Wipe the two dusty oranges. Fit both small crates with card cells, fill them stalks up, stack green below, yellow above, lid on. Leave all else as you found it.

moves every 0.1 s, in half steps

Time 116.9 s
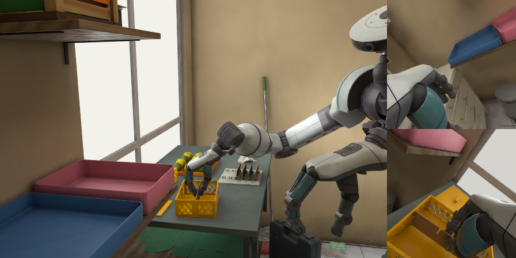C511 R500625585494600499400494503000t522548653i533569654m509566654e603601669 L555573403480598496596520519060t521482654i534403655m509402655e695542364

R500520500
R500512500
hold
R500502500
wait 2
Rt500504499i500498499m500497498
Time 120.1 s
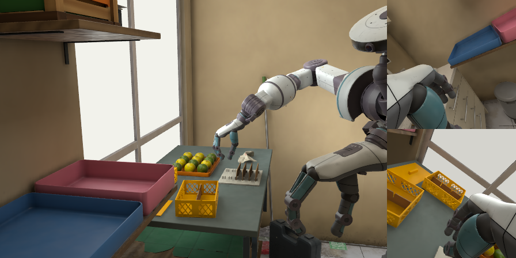C511 R533604645497600500402498518013t521541654i534575655m509574655e651515703 L555573403480598496596520519060t521482654i534403655m509402655e695542364

R550500594500506498500
R552500594500506498500
R552502594500506498500
R551506592500506498500
R541522578500506498500
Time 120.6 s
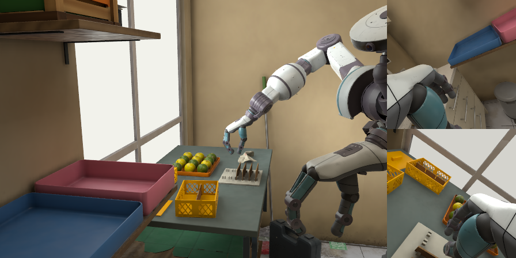C511 R545605667498600500403498523013t521541654i534575655m509574655e665489695 L555573403480598496596520519060t521482654i534403655m509402655e695542364

R530540557
R517550535500502498500
R507546516
R502530502
hold
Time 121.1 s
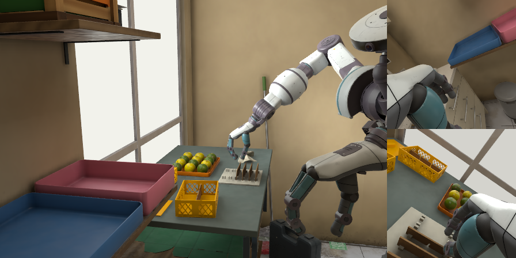C511 R551615677499600499403500525013t521541654i534575655m509574655e666492697 L555573403480598496596520519060t521482654i534403655m509402655e695542364

hold
R500498500
hold
R498512502
R496528502
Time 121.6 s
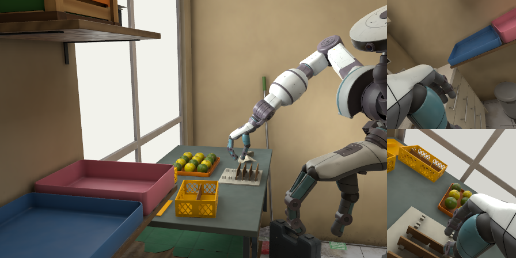C511 R551616677499600499403500525013t521541654i534575655m509574655e666493697 L555573403480598496596520519060t521482654i534403655m509402655e695542364

R496542502
R498546502
R500540500502500500500
R500530498
R500518498
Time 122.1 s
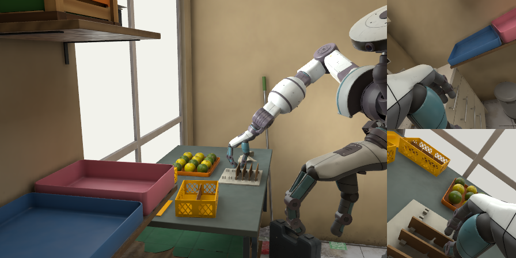C511 R550625678500600500403500525013t521541654i534575655m509574655e663502700 L555573403480598496596520519060t521482654i534403655m509402655e695542364

hold
hold
hold
hold
hold
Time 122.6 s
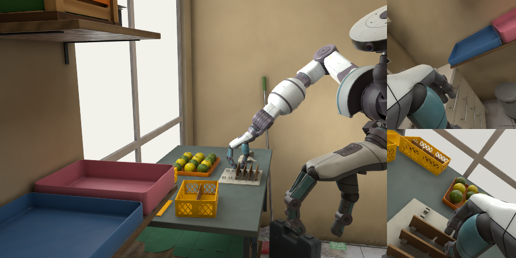C511 R550626678500600500403500525013t521541654i534575655m509574655e663503700 L555573403480598496596520519060t521482654i534403655m509402655e695542364

hold
R500502500t500505500i500498500m500497500
Rt500507500i500495500m500494500
Rt500507500
R500498502t500506500i500495500m500494500
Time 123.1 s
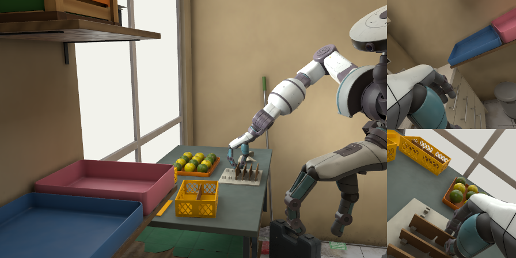C511 R550627678500600500403500525003t521547654i534571655m509570655e663503700 L555573403480598496596520519060t521482654i534403655m509402655e695542364

Rt500503500i500495500m500495500
R500496500t500501499i500495500m500499499
R500474500t500507498i500499499m500498498
R500446500t501511497i499499499m499497498
R498418496500496500500t501515496i499498498m499495498
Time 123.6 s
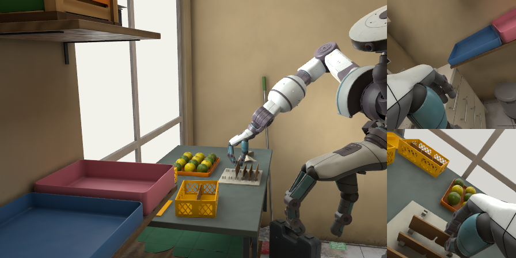C511 R550621678499600500403499525000t522549654i534569655m509568655e664499699 L555573404480598496596520519060t521482654i534403655m509402655e695542364

R494406490500490498500t501512496i499496498
R485416477500478498500i499495498m500494497
R471438461498466500500
R458466442498460500500
R447482430498460500500
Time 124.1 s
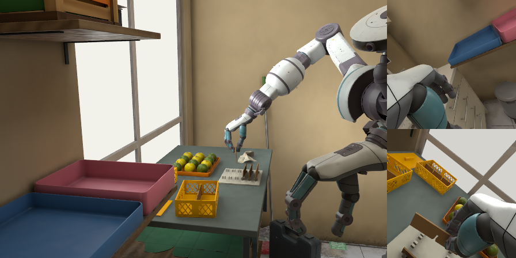C511 R545603670500600501400500504000t522550654i534569654m510568655e658478690 L555573403480598496596520519060t521482654i534403655m509402655e695542364

R443494420498462500500e422486487
R439496416498462500500e426500491
R441496414498460502500
R439496414498458502500
R437496414498460502500e459584538
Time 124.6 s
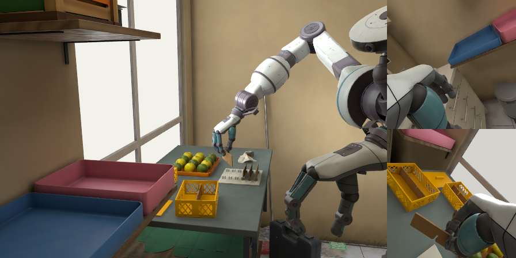C511 R531601651500600501404500473000t522550654i534569654m510568655e640479689 L555573403480598496596520519060t521482654i534403655m509402655e695542364

R439498416498460500500e455594538
R445498424498464500500e453592530
R453498432498468502500e457584522
R456496438498470502500
R456494438498472502500
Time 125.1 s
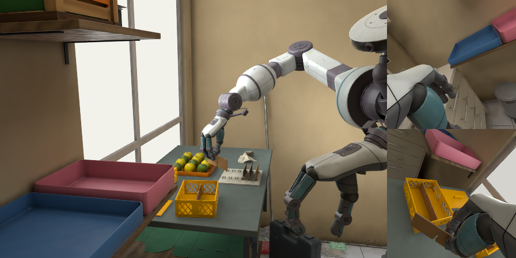C511 R516600629500600501419500441000t522550654i534569654m510568655e627499694 L555573403480598496596520519060t521482654i534403655m509402655e695542364

R456496436498472500500
R452498434498470500500
R447498428498466502500
R443498422498462502500
R443500418498460502500
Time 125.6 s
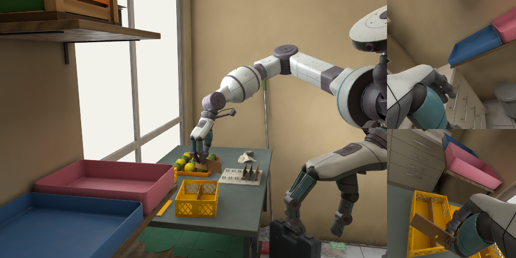C511 R503599611500600500439500421000t522550654i534569655m510568655e606502687 L555573403480598496596520519060t521482654i534403655m509402655e695542364

R447508424498464500500
R458526440498474500500
R473540461498484500500
R489546482500492502500
R496536496
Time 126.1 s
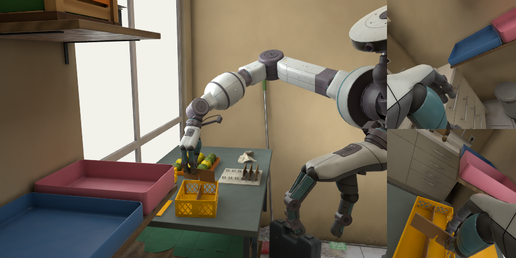C511 R494606597500600500457500409000t522550654i534569655m510568655e589508678 L555573403480598496596520519060t521482654i534403655m509402655e695542364

R500520500
hold
hold
R500498500494494502500
R500498500488490502500
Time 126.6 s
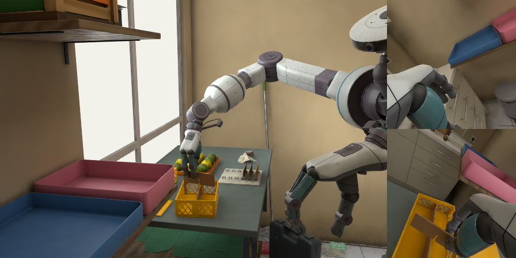C511 R494609597499600498459498409000t522550654i534569655m510568655e589510678 L555573403480598496596520519060t521482654i534403655m509402655e695542364

R500506504490492502500
R500510502
R500516496498492500500
R498516492498484500500
R496516494500472500500
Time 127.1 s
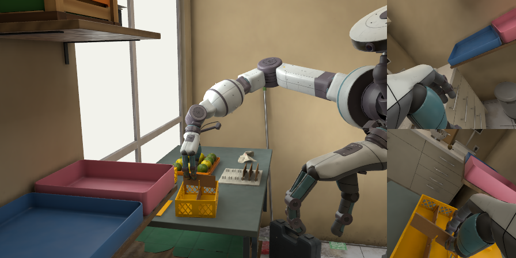C511 R494611597499600494465494406000t522550654i534569655m510568655e588517680 L555573403480598496596520519060t521482654i534403655m509402655e695542364

R496512494500466500500
R496510492500466500500
R496512492500470500500
R498514494500482500500
R500520498
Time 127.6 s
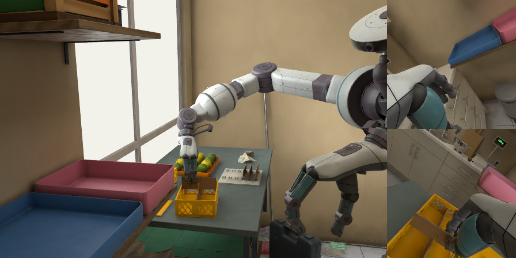C511 R493615595500600493492494401000t522550654i534569655m510568655e582522675 L555573403480598496596520519060t521482654i534403655m509402655e695542364

R500526500
R500530502
R500536502
R500536500
R500532498e488508492
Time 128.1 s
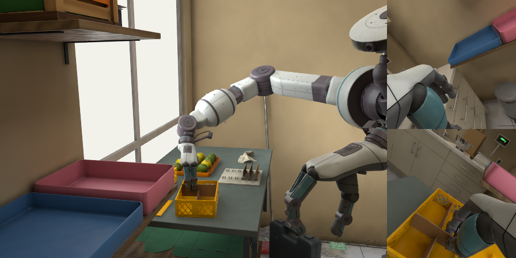C511 R493622595501600494492494401000t522550654i534569655m510568655e580526674 L555573403480598496596520519060t521482654i534403655m509402655e695542364

R500526498
R500514500
hold
hold
hold
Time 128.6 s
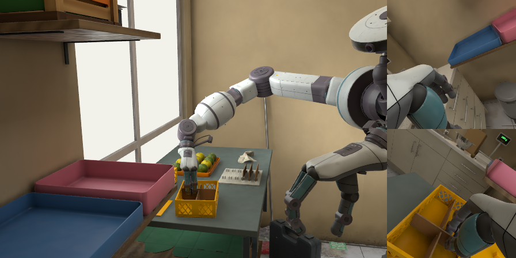C511 R493626595500600494492494401000t522550654i534569655m510568655e579526674 L555573403480598496596520519060t521482654i534403655m509402655e695542364

R500502500t501508498m499496499
Rt500503499i500498499m500499499
Rt500499500i500501500m500501500
R500498500
R500494500i500501500m500501500
